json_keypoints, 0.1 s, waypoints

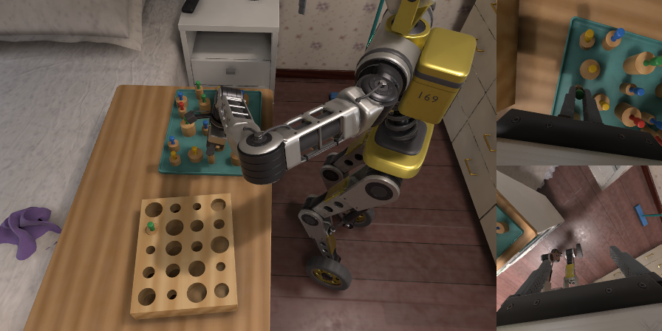R 379 -270 250, 0 0 -100, 0 -100 0, 110. L 436 316 73, 28 13 -95, 43 -90 0, 14. Base. Camera 13 878 923, 28 -53 -80, -89 -46 -1
{"right": {"points": [379.4, -269.8, 369.6, 379.5, -204.8, 249.5, 379.4, -334.8, 249.6]}, "left": {"points": [402.6, 300.1, 186.6, 443.6, 300.6, 72.5, 428.9, 331.7, 72.6]}, "base": [0.0, 0.0, 0.000]}

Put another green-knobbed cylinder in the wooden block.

{"left": {"points": [402.8, 302.3, 217.7, 440.6, 309.3, 103.5, 431.8, 327.5, 103.5]}, "base": [0.0, 0.1, 0.000]}
